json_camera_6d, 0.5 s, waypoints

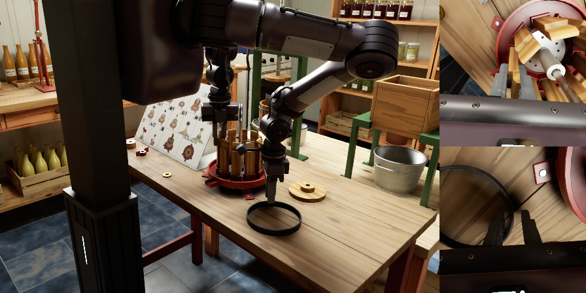R 145 143 1063, -1 93 38, -3 -38 93, 24. L -2 -17 1161, -1 93 37, 99 -3 10, 13. Base. Camera 564, 1 -93 -38
{"right": {"position": [0.145, 0.143, 1.063], "rotation": [-0.999, 0.006, -0.035, -0.035, -0.376, 0.926], "gripper": 0.024}, "left": {"position": [-0.002, -0.017, 1.161], "rotation": [-0.106, -0.373, 0.922, 0.994, -0.033, 0.102], "gripper": 0.013}, "base": [0.000, 0.000, 0.000]}

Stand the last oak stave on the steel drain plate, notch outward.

{"right": {"position": [0.145, 0.155, 1.067], "rotation": [-0.999, 0.007, -0.035, -0.035, -0.377, 0.926], "gripper": 0.024}, "left": {"position": [-0.002, 0.006, 1.170], "rotation": [-0.105, -0.373, 0.922, 0.994, -0.033, 0.100], "gripper": 0.000}, "base": [0.000, 0.000, 0.000]}
